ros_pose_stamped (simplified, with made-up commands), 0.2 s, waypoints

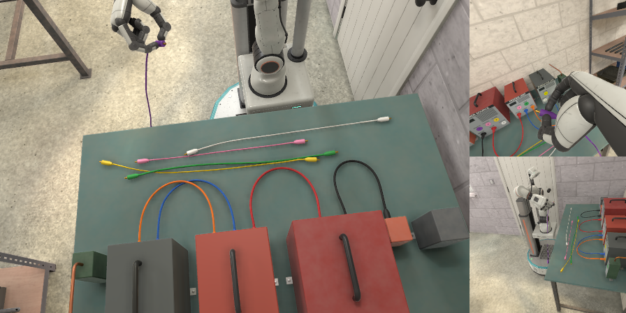R 279 -340 1275, 53 54 -65, 72 -70 0, 1, tips 25 50 155, 27 80 157, 9 64 89, -14 61 79, -31 59 72. Base. Camera 963 -173 2021, -40 -1 -92, 13 99 -7
pose: {position: {x: 0.2786, y: -0.3401, z: 1.2752}, orientation: {x: -0.837, y: -0.354, z: -0.384, w: 0.161}}
gripper: {position: 0.0010}
thumb: {thumb_x: 0.0250, thumb_y: 0.0496, thumb_z: 0.1546}
index: {index_x: 0.0270, index_y: 0.0800, index_z: 0.1571}
middle: {middle_x: 0.0093, middle_y: 0.0640, middle_z: 0.0891}
ring: {ring_x: -0.0143, ring_y: 0.0612, ring_z: 0.0792}
little: {little_x: -0.0312, little_y: 0.0595, little_z: 0.0718}
base: {forward: 0.0000, left: 0.0000, turn_left: 0.000}

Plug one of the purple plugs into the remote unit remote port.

pose: {position: {x: 0.3143, y: -0.3175, z: 1.3101}, orientation: {x: -0.851, y: -0.313, z: -0.397, w: 0.144}}
gripper: {position: 0.0000}
thumb: {thumb_x: 0.0258, thumb_y: 0.0624, thumb_z: 0.1487}
index: {index_x: 0.0287, index_y: 0.0672, index_z: 0.1500}
middle: {middle_x: 0.0093, middle_y: 0.0634, middle_z: 0.0895}
ring: {ring_x: -0.0145, ring_y: 0.0616, ring_z: 0.0789}
little: {little_x: -0.0306, little_y: 0.0594, little_z: 0.0718}
base: {forward: 0.0002, left: -0.0001, turn_left: 0.000}
